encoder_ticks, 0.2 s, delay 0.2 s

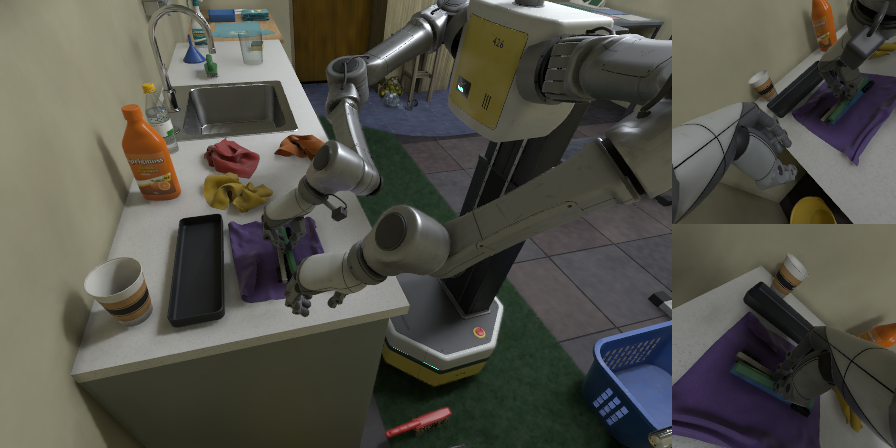R joints 79 -3 -83 65 40 -86 94, 667 201 954, -1 -10 -99, 99 -13 0, 0, tips 17 42 133, 24 52 135, 6 56 135, -11 58 131. L joints 96 82 -135 106 33 -1 77, 637 397 1003, 2 -12 -99, -93 36 -6, 27, tips 15 -29 134, 25 -72 135, 7 -73 135, -12 -73 131. Torso joints 792. Base. Camera 727 755 1505, -23 -72 -66, -96 28 3
2945,2017,1108,2783,2506,1073,3117,0,17,42,133,24,52,135,6,56,135,-11,58,131,3141,2982,513,3248,2418,2040,2930,27,15,-29,134,25,-72,135,7,-73,135,-12,-73,131,792,0,0,2048

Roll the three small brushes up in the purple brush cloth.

2941,2016,1103,2784,2505,1076,3121,0,16,45,132,24,51,134,6,55,134,-11,59,131,3147,2982,506,3248,2418,2046,2926,27,15,-29,134,25,-72,135,7,-73,136,-12,-73,131,792,0,0,2048
